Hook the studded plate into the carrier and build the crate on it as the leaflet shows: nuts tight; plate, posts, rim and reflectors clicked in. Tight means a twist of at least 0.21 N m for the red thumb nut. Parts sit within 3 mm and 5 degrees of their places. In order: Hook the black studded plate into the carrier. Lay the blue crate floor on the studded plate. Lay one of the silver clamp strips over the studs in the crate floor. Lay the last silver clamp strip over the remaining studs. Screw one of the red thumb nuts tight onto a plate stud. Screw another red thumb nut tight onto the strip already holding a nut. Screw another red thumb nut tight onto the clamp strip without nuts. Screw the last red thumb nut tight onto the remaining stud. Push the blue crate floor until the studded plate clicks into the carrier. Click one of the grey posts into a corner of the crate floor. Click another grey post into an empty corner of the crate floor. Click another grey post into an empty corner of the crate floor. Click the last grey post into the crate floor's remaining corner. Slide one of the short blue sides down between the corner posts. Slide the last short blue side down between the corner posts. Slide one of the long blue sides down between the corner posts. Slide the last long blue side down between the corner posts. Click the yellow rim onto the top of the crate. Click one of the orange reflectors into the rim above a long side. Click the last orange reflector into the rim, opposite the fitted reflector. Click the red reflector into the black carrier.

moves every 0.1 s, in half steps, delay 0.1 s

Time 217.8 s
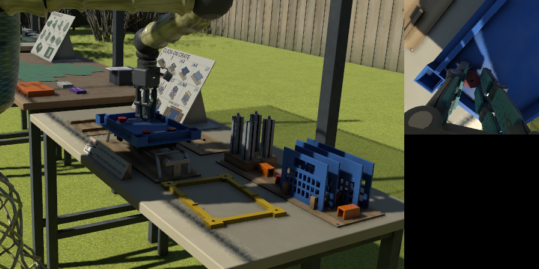C515 R456605693499600500453500412023e503506589

hold
R500500500500500500500
hold
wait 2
R500500500500500500510
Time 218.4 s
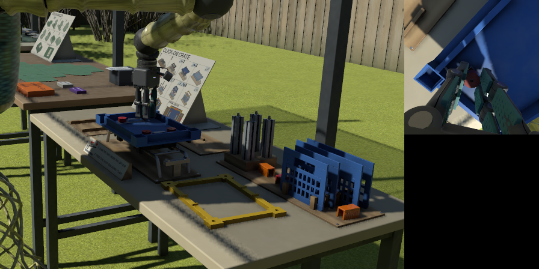C515 R456605693499600500453500412023e503506589

R500500500500500500508
hold
hold
R500498500500496500500
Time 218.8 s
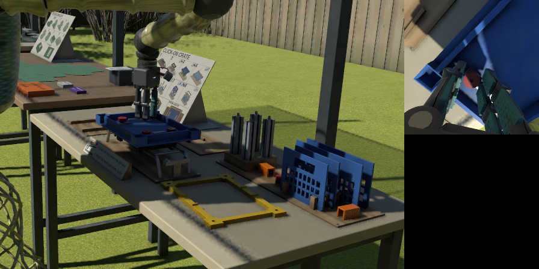C515 R456605693499600500453500412031e503506589

R499486502500484500500
R499476502500472500500
R500478500498466499500e500488500
R501484498498464499500e501494498
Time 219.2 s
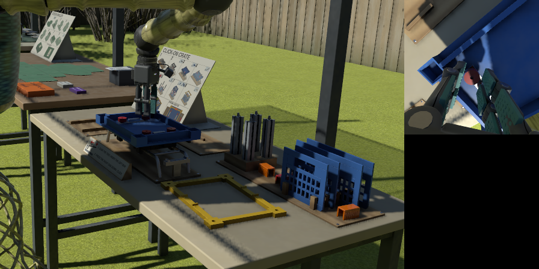C515 R456602693499600500466500406031e503504589

R501490496500464500500e499492497
R501490496500464500500e501490496
R499490496498464499500e499492496
R499490496500464500540e501488496
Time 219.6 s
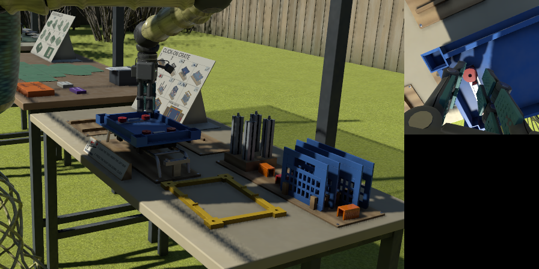C515 R456599692499600500493500400031e504502588

R499498491500464500540e501494492
R503490492500466500540e500490494
R500498489498464499524e501500492
R501492490500464500500e501492492
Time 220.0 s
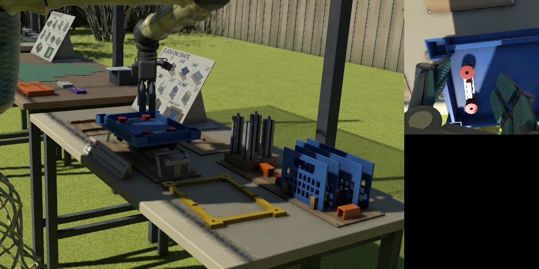C515 R456598690499600500521500402079e504500587

R500498487498464499500e501494492
R502498488500464500500e502496488
R500502487500464500500e502500488
R503498486500464500500e501492490
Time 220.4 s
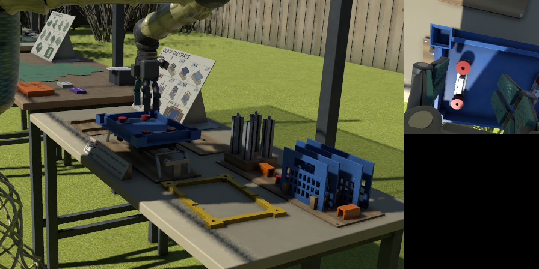C515 R457597688500600500547500412081e504499585

R499502485498464499500e501496490
R500500487500466500500e500496487
R501500485500464500500e501498485
R503496486500464500500e501494485
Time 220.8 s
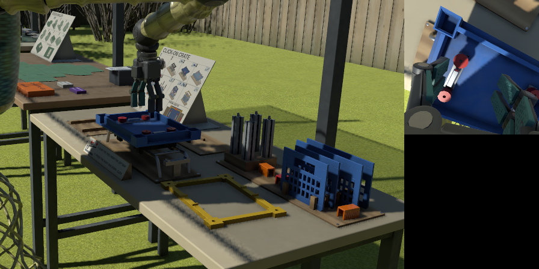C515 R457598685500600500569500428081e504498582

R501498485500464500500e502492488
R498502487498464499500e502500488
R500500487500464500500
R501502485499464502500
